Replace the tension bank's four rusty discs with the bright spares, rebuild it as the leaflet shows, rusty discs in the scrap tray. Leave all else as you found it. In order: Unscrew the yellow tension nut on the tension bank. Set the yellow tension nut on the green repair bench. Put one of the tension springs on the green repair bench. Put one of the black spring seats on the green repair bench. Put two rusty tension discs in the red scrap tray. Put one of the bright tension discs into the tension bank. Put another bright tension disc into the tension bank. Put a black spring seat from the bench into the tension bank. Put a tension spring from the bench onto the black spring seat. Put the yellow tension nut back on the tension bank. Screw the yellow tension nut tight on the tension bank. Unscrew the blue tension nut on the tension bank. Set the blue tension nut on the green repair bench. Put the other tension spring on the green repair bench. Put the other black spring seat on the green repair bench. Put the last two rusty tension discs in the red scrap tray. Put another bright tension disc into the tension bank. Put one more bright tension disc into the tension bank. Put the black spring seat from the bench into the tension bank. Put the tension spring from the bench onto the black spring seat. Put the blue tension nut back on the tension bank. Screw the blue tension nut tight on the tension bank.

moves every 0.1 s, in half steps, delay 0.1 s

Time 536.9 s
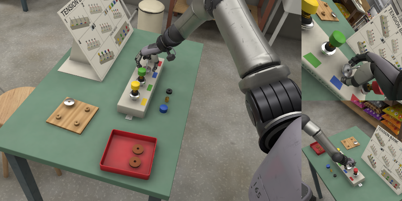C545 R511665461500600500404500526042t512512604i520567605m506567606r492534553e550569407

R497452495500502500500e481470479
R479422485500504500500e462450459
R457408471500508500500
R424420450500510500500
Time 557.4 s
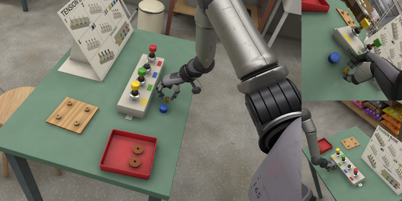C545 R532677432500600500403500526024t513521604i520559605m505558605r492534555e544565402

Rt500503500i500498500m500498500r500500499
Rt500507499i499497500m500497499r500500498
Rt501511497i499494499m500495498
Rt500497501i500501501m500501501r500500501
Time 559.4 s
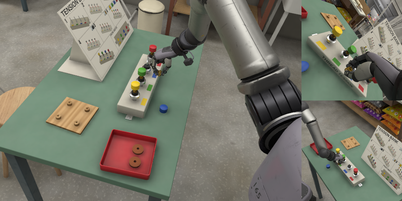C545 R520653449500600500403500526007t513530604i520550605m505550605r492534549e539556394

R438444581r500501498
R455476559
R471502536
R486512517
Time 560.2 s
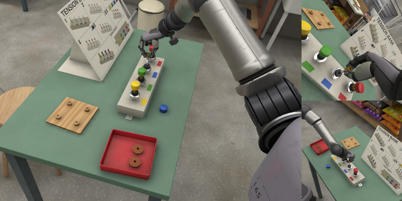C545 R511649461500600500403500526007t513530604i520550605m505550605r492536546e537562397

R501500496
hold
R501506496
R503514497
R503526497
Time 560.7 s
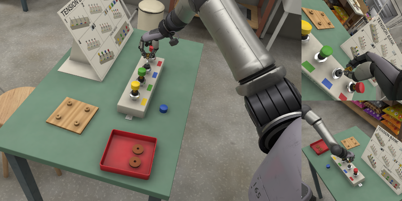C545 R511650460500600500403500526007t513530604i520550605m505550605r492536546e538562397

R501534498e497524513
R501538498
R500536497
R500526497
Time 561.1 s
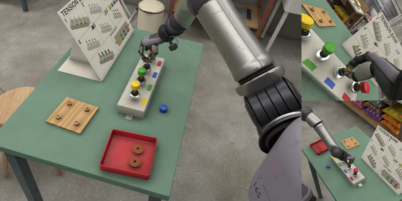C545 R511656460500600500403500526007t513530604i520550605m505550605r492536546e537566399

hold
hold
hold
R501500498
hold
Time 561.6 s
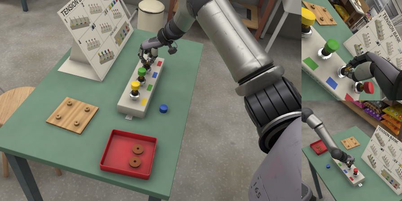C545 R511658460500600500403500526007t513530604i520549605m505549605r492536546e538567400

Rt500505499i500497499m500498499
Rt500502500i500499500m500499500
Rt500499500i500501500m500501500
Rt500498500i500502500m500502500
Rt500497500i500504500m500503500
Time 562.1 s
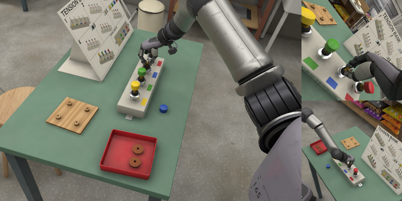C545 R511658460500600500403500526009t513528605i520550606m505551605r492536546e538567400

Rt500496500i500505500m500504500
Rt500489500i500512500m500512500r500499504
Rt500489500r500498506
Rr500498507
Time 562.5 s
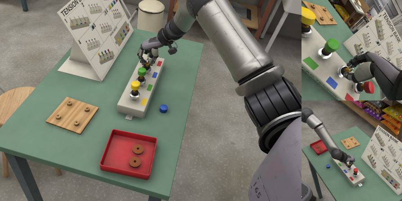C545 R511658460500600500403500526025t513521605i520559606m505558605r492535548e538567400

hold
Rr500500503
Rr500500502
R500494497
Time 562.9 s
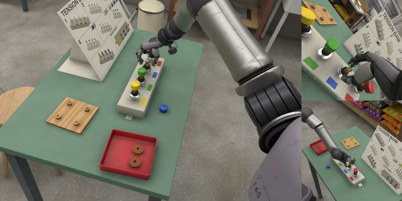C545 R511658460500600500403500526036t513515604i520564605m505564605r492534555e538567400

R500476497
R502454494
R510436477
R519428450
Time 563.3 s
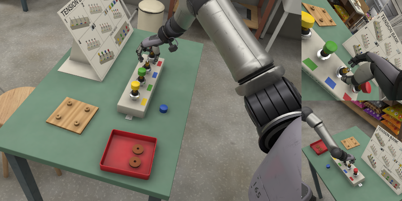C545 R511653460500600500403500526036t513515604i520564605m505564605r492534555e537563398

R532446417
R546470389e504424440
R555498373e509434444
R557518367e512446455
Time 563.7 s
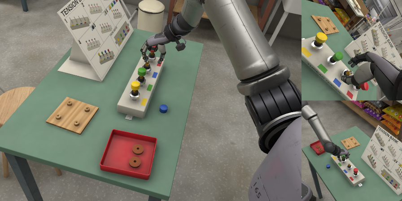C545 R517647445500600501403499526036t513515604i520564605m505564605r492534555e538551389

R556540368e515464473
R551560377e508488494
R542584396e484524515
R532600420e477552536
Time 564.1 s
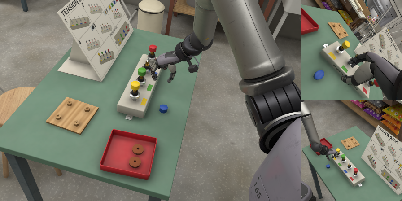C545 R525655426499600500403499526036t513515605i520564605m505564605r492534555e539548386

R520598449
R512582471
R507552485
R504526493
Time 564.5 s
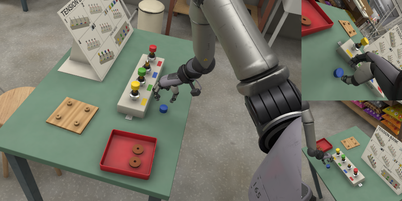C545 R528669420500600500403500526036t513515605i520564605m505564605r492534555e537557393

hold
hold
hold
hold
R500516500
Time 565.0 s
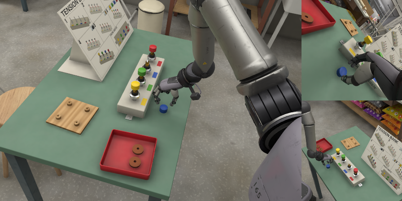C545 R528670420500600500403500526036t513515605i520564605m505564605r492534555e537558394

R500532500
R500544500
R500544500
R500532497
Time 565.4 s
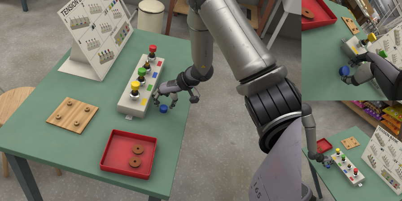C545 R528676420500600500403500526036t513515605i520564605m505564605r492534555e537562397

hold
hold
hold
hold
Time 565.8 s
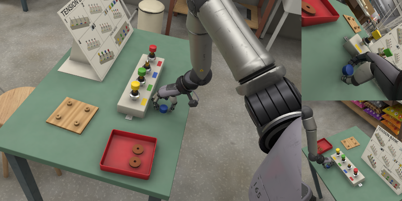C545 R528678420500600500403500526036t513515605i520564605m505564605r492534555e537564398

Rt500504500i500495500m500496500
Rt500505500m500490500
Rt500505500i500494500m500495500
Rt500505500i500494500m500495500
Rt500501500i500499500m500499500
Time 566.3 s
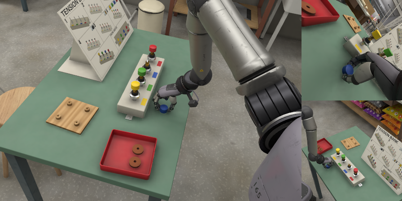C545 R528678420500600500403500526025t513519605i520557606m505557605r492534555e537564398

Rt500506499i499497499m500496499r500500499
Rt501513496i499495498m500493497r500500497
Rt501517495i499493498m499492497
R500496500
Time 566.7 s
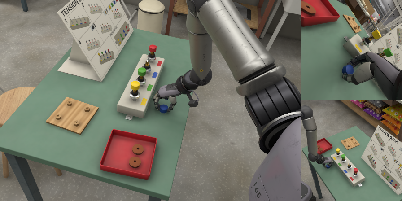C545 R528678420500600500403500526022t513521604i520556605m505556605r492534553e537564398

R500478500t501516496i499492498m499490497r500500498
R501458508m500490497r500500498
R504436532r500500498
R506426563r500500498
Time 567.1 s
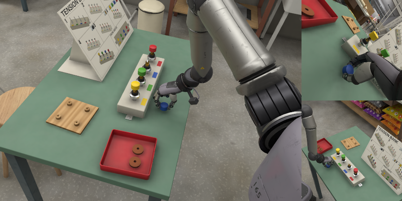C545 R528673421500600500403500526022t513521604i520555605m505556605r492534551e537561396

R505420595
R503422613r500501498
R487422619
R469422619
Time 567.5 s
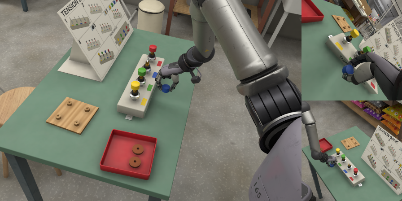C545 R528661437500600500403500526022t513521604i520555605m505555605r492534549e538557394

R447422610
R429424600r500501499
R420436584
R420454568
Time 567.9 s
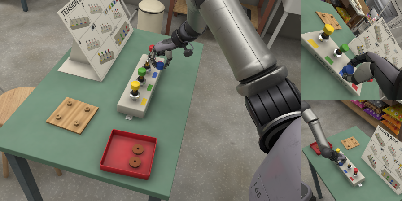C545 R519650454500600500403500526022t513521604i520555605m505555605r492535548e536559394

R438482547
R462506528
R483514514
hold
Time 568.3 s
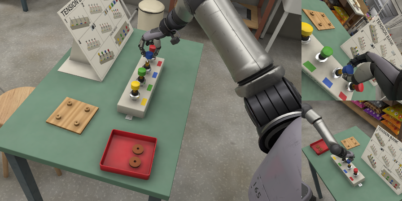C545 R511649460500600500403500526022t513521604i520555605m505555605r492536547e535563396

R498504499
hold
hold
hold
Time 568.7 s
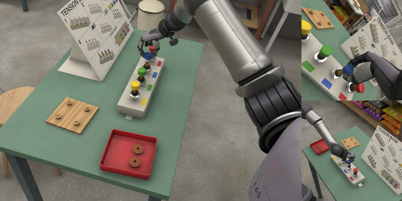C545 R511650460500600500403500526022t513521604i520555605m505555605r492536547e535563396

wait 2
R500500497
R500502497
R500508497t500517495i499494498m500491496r500501499
R501510498
R501512498
R501512498
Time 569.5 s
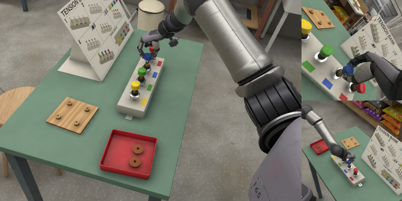C545 R511651460500600500403500526022t512521604i520555605m505556605r492536547e535564397

hold
hold
hold
hold
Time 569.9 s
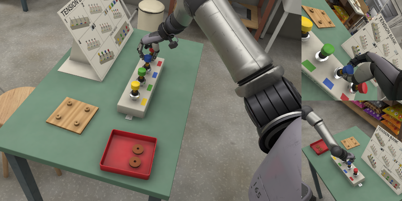C545 R511652460500600500403500526022t512521604i520555605m505556605r492537546e535565397

Rt500511497i500496499m500494497
Rt500503500i500499500m500498500
Rt500499500i500501500m500501500
Rt500498500i500502500m500502500
Rt500497500i500503500m500503500
Rt500495500i500505500m500506500r500500501
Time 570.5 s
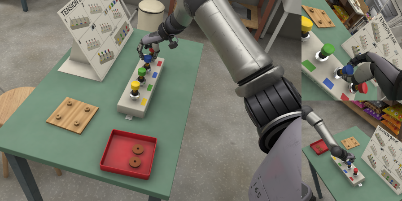C545 R511652460500600500403500526027t512519604i520558605m506558605r492537546e535565397

Rt500489500i500512500m500512500r500499504
Rr500497505
Rr500498506
Ri500503500r500499505
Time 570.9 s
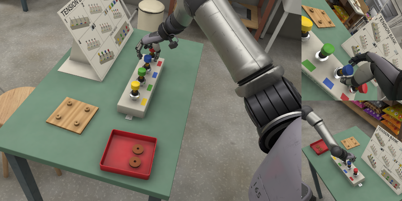C545 R511652460500600500403500526048t512509605i520569605m506570605r492534551e535565397

hold
Rr500500502
R496498499
R482494503
R469492502e485512495
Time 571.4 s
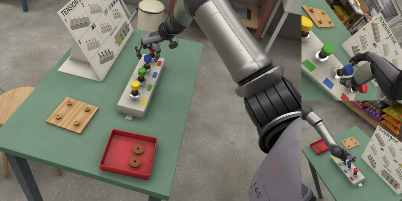C545 R511652460500600500403500526050t512508604i520570605m506570605r492534555e535565397

R463494491
R458496482
R452496485t501502500
R449496498
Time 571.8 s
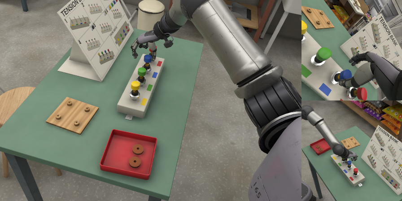C545 R506652460500600500403500526055t511502604i520570605m506570605r492534555e532566396

R457498519t501509500
R474498536t498511500
R502500544t494511500
R526500541t491508500
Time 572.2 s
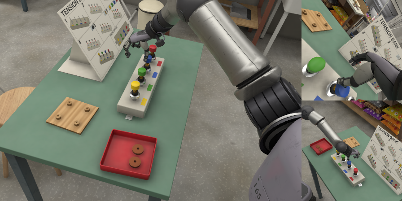C545 R499651462500600500403500526049t520508604i520570605m506570605r492534555e532569397

R546500524t491502500
R554500502t493497500
R545500478t496492500
R526500461t500489501e495476485
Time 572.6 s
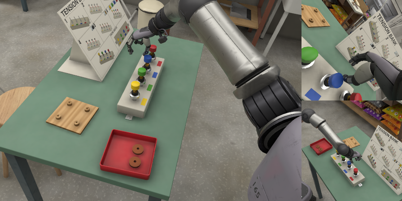C545 R504652466500600500403500526039t508519603i520570605m506570605r492534555e535569399

R501498453t503488501
R477498456t507491501
R458498472t510496501
R448498492t511502501
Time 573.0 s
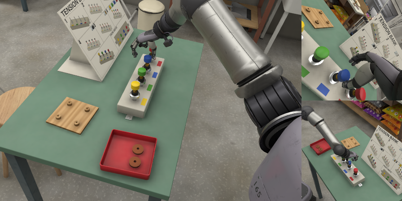C545 R506652460500600500403500526057t505501603i520570605m506570605r492534555e532566396

R454498516t509507501
R473500535t503511500
R502502544t498512500
R527500539t495509500
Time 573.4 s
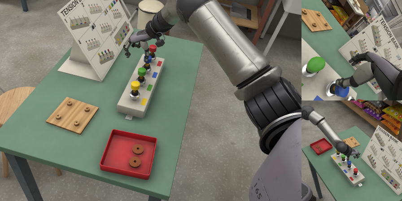C545 R499652462500600500403500526053t523505604i520570605m506570605r492534555e532569397

R546502524t491505500
R553502503t491498501
R548502481t489492501
R533502462t492485501
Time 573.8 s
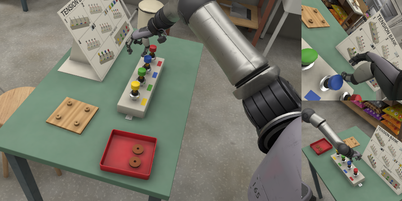C545 R503651466500600500403500526033t514524603i520570605m506570605r492534555e534569399

R509502453t498479502
R484502454t504479501e483484477
R461498469t509486501
R450500491t513495501
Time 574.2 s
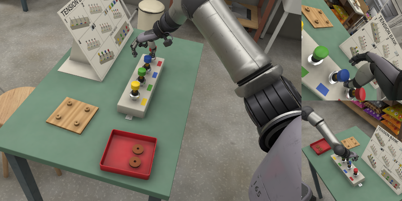C545 R506652460500600500403500526056t502501603i520570605m506570605r492534555e533566396

R456500515t512502501
R471500533t507508501
R499500544t500511500
R523500541t494511500
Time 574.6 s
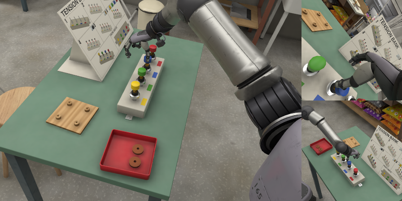C545 R499652461500600500403500526059t524499604i520570605m506570605r492534555e532569397

R546502526t490508500
R554502507t485503501
R551502484t486494501
R536504465t487486502
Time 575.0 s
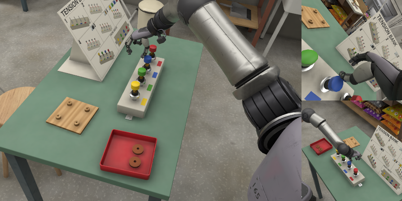C545 R503651465499600500404499526033t519524602i520570605m506570605r492534555e534569399

R514504456t490478502e489478480
R493504457t496471503
R475504468t501467502
R468504485t509464502
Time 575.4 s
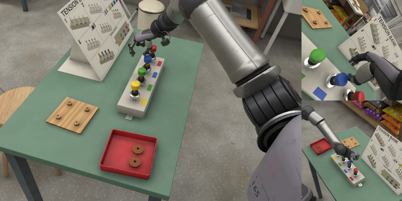C545 R503651461500600501403499525032t497526601i520570605m506570605r492534555e532566396

R477504509t516465501
R490504521t520468500
R501504520t523472498
Rt519476497
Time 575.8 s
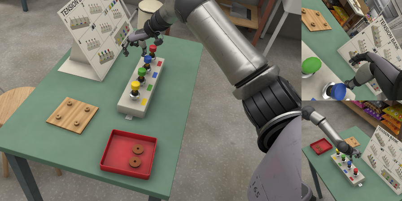C545 R498651462500600500403500525048t502509604i520570605m506570605r492534555e531568396

Rt517479496
Rt513482495
Rt508485495
R513502500t500491497
